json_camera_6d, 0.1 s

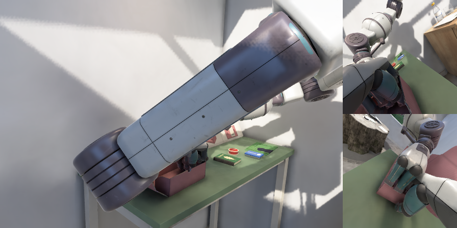R 71 219 1111, -11 95 29, -73 12 -67, 8, tips 21 44 153, 30 71 154, 6 72 154. L 110 214 1066, 16 86 49, -71 45 -55, 5, tips 28 -24 157, 30 -52 80, 8 -48 78. Base. Camera 1267, 3 -98 -21
{"right": {"position": [0.071, 0.219, 1.111], "rotation": [0.674, 0.289, -0.680, -0.731, 0.122, -0.672], "gripper": 0.008, "thumb": [0.021, 0.044, 0.153], "index": [0.030, 0.071, 0.154], "middle": [0.006, 0.072, 0.154]}, "left": {"position": [0.110, 0.214, 1.066], "rotation": [0.688, 0.262, -0.677, -0.708, 0.447, -0.546], "gripper": 0.005, "thumb": [0.028, -0.024, 0.157], "index": [0.030, -0.052, 0.080], "middle": [0.008, -0.048, 0.078]}, "base": [0.000, 0.000, 0.000]}

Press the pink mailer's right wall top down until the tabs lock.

{"right": {"position": [0.070, 0.220, 1.113], "rotation": [0.673, 0.287, -0.682, -0.732, 0.123, -0.670], "gripper": 0.004, "thumb": [0.023, 0.046, 0.152], "index": [0.029, 0.071, 0.153], "middle": [0.006, 0.071, 0.153]}, "left": {"position": [0.108, 0.235, 1.066], "rotation": [0.687, 0.242, -0.685, -0.709, 0.430, -0.559], "gripper": 0.014, "thumb": [0.015, -0.016, 0.154], "index": [0.030, -0.053, 0.080], "middle": [0.007, -0.049, 0.078]}, "base": [0.000, 0.000, 0.000]}
